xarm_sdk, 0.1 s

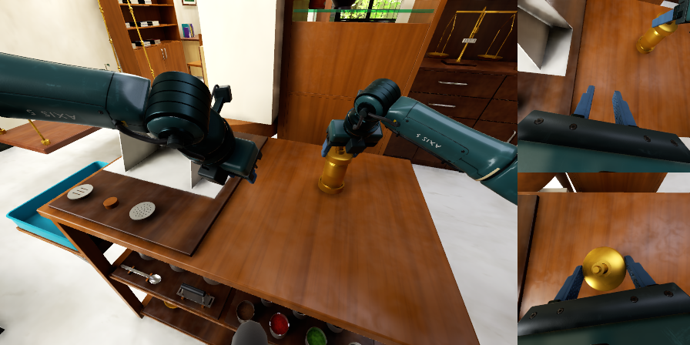R 614 -244 125, 50 -3 -86, -6 -100 0, 73. L 449 20 183, 51 -26 -82, -46 -89 0, 34. Base. Camera 116 -3 441, 79 -3 -61, -3 -100 0
right.set_servo_cartesian([613.8, -244.0, 124.7, 179.8, -30.3, -3.5])
right.set_gripper_position(564)
left.set_servo_cartesian([449.3, 19.5, 183.0, 179.9, -35.0, -27.2])
left.set_gripper_position(260)
base.move(0.0, 0.0, 0.0)

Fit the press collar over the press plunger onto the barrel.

right.set_servo_cartesian([614.0, -245.0, 121.7, 179.8, -30.3, -3.5])
right.set_gripper_position(488)
left.set_servo_cartesian([449.2, 19.5, 183.1, 179.9, -35.0, -27.2])
